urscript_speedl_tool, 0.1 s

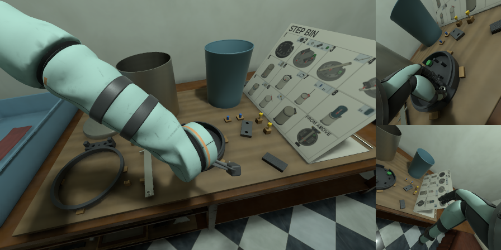R 265 37 98, 0 100 0, 25 0 97, 81, tips 13 -10 103, 18 89 104, 3 90 105. L 5 360 237, 0 100 0, -8 0 -100, 10, tips 13 -29 104, 17 -52 105, 4 -51 105. Base. Camera 1202, -6 68 74, 100 9 0

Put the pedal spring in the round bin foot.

speedl(in_tool([0.000, 0.000, 0.000, 0.00, 0.00, 0.00]), a=5) # right
rq_move(0) # right
set_thumb([0.000, 0.000, 0.000]) # right
set_index([0.000, 0.000, 0.000]) # right
set_middle([0.000, 0.000, 0.000]) # right
speedl(in_tool([-0.002, -0.003, 0.017, 0.00, 0.00, 0.00]), a=5) # left
rq_move(255) # left
set_thumb([0.000, 0.000, 0.000]) # left
set_index([0.000, 0.000, 0.000]) # left
set_middle([0.000, 0.000, 0.000]) # left
set_base([0.000, 0.000, 0.00])
